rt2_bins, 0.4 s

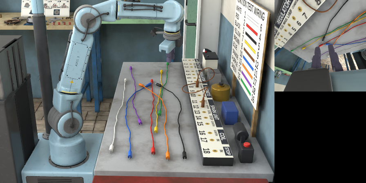R 483 168 150, 1 20 -98, -44 -88 -18, 20. Base. Camera 412 -1302 597, -5 92 -38, 100 4 -1

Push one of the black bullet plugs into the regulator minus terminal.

0 122 139 110 148 176 110 184 128 128 128
